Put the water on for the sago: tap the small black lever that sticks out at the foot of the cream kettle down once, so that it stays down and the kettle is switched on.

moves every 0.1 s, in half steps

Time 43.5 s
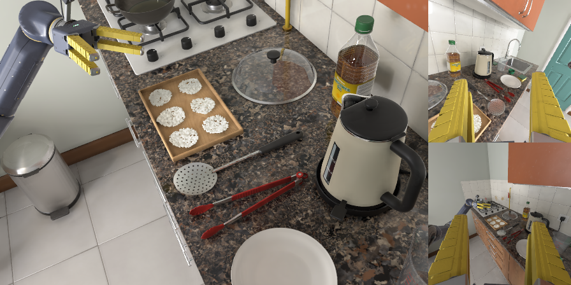C548 R444571268518507598597514481110e465628158 L439620419586507449453469417110e336665402

L500500500500500500460
L509506493496498504460
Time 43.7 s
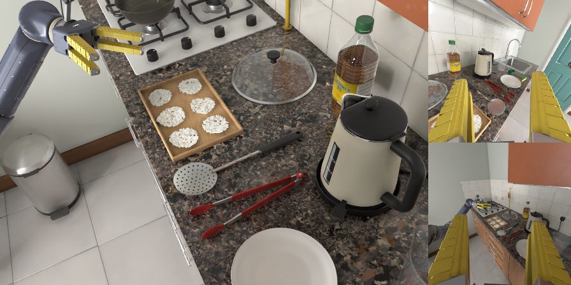C548 R444571268518507598597514481110e465628158 L440620419586507449454469417110e336665402

L525514484491498509460
L544524472483496515500
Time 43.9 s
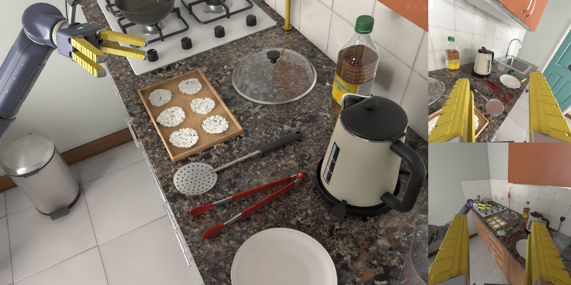C548 R444571268518507598597514481110e465628158 L443622417586508450456463418100e337666402

L559532461478492522460
L568536452474490526460
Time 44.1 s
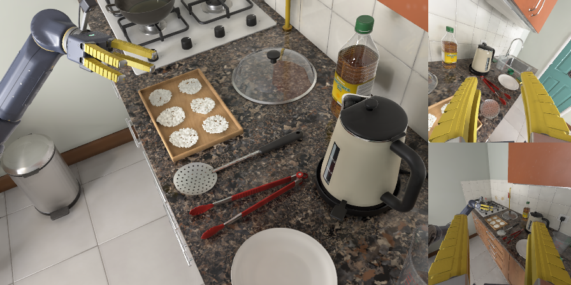C548 R444571268518507598597514481110e465628158 L449626412587512451462453421074e338667402

L572538446474490526460
L574536444474490528460
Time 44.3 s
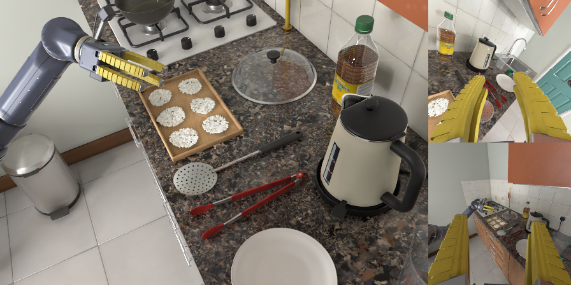C548 R444571268518507598597514481110e465628158 L457630407587515453469442424047e341667402

L573534440474490530460
L571530436476488530460e537492511
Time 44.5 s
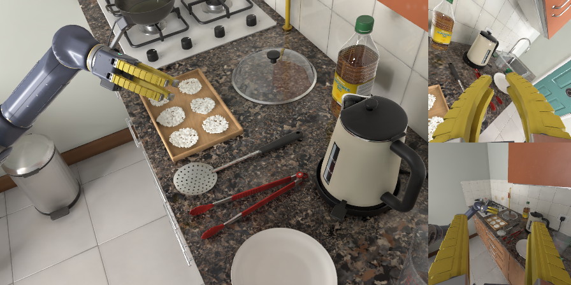C548 R444571268518507598597514481110e465628158 L463632402587519454476435428026e344667403

L571528434476488530500
L569526432479486532500
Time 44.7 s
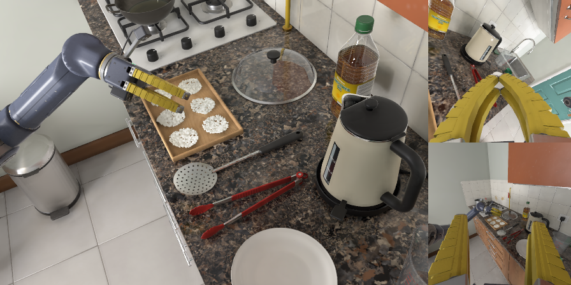C548 R444571268518507598597514481110e465628158 L472636394586526456489425435000e348666404

L568524430479486532500
L566520428481486532500
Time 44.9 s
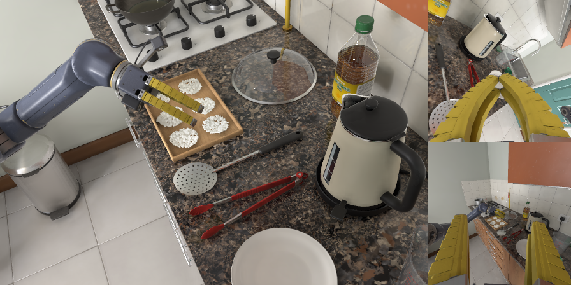C548 R444571268518507598597514481110e465628158 L479638386585533458501420440000e353663406

L566518430483484534500e568462524
L562516431485482533500
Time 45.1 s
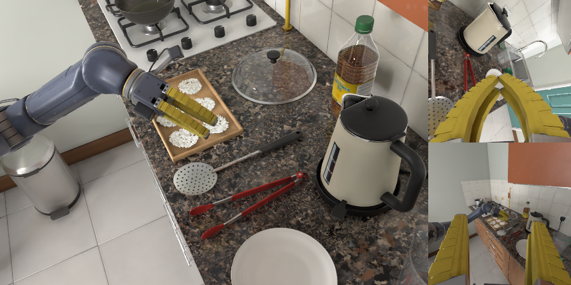C548 R444571268518507598597514481110e465628158 L486640379583540460514417445000e360659409

L562512431487480531500
L561512433489478531500
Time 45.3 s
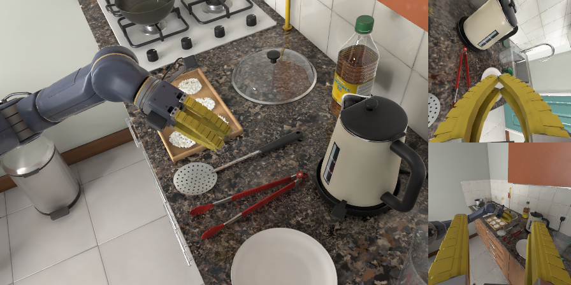C548 R444571268518507598597514481110e465628158 L490641374581546463524417450000e368655410

L559510439489476531500
L557510441490476529500
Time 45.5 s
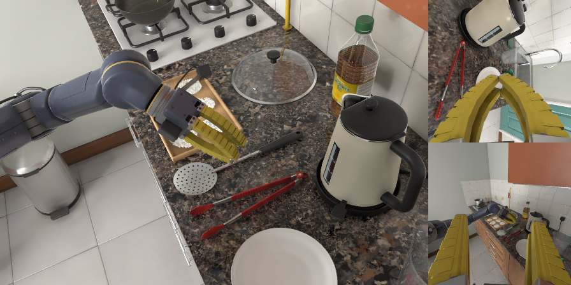C548 R444571268518507598597514481110e465628158 L498643366578555469540419457000e378651411

L559508443492474529500
L562510445494472529500
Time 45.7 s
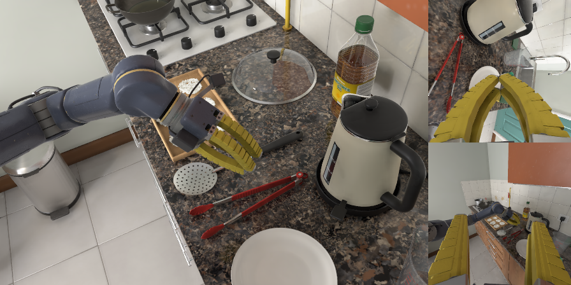C548 R444571268518507598597514481110e465628158 L504644360574562474552423463000e389650408

L562510449496468526500
L564514452498468524500
